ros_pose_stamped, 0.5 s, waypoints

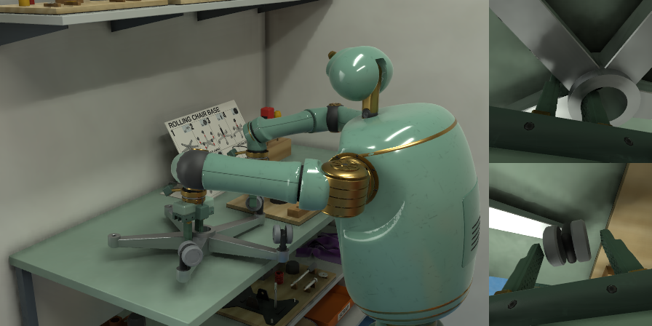R 521 -165 82, 0 8 -100, 25 -97 -8, 74. L 580 102 41, 2 7 -100, -26 -96 -7, 25. Base. Camera -261 1361 750, 45 -84 -31, -88 -47 -2
right_pose: {position: {x: 0.5208, y: -0.1645, z: 0.0817}, orientation: {x: -0.991, y: -0.125, z: -0.003, w: 0.040}}
right_gripper: {position: 0.0744}
left_pose: {position: {x: 0.5796, y: 0.1025, z: 0.0408}, orientation: {x: -0.991, y: 0.133, z: -0.004, w: 0.034}}
left_gripper: {position: 0.0254}
base: {forward: 0.0000, left: 0.0000, turn_left: 0.000}

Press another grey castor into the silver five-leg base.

right_pose: {position: {x: 0.4963, y: -0.2391, z: 0.1336}, orientation: {x: -0.996, y: -0.088, z: -0.002, w: 0.033}}
left_pose: {position: {x: 0.5821, y: 0.1005, z: 0.0547}, orientation: {x: -0.981, y: 0.195, z: 0.003, w: 0.023}}
left_gripper: {position: 0.0000}
